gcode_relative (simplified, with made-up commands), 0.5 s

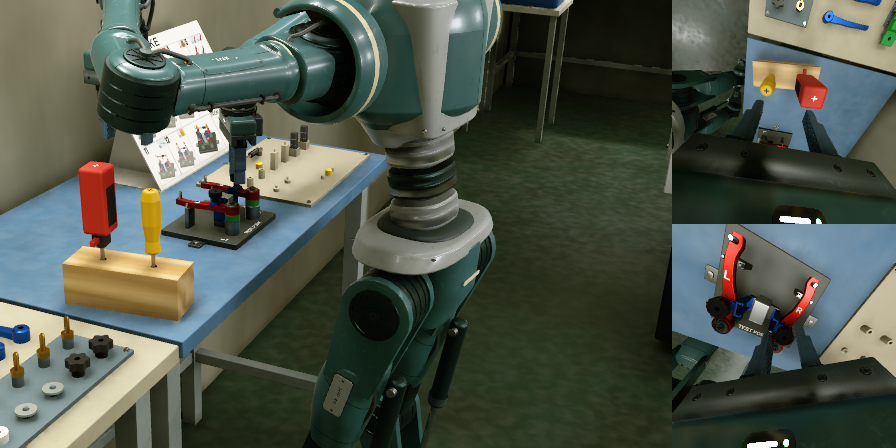R 380 -38 87, 0 0 -100, 75 -66 0, 31. L 312 330 274, 0 0 -100, 99 17 0, 56. Base. Camera -663 1384 734, 46 -80 -39, -86 -52 4

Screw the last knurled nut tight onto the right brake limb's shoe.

T1 G91 G1 X0.7 Y0.3 Z-0.2 A0.0 B0.0 C0.3 S20.2
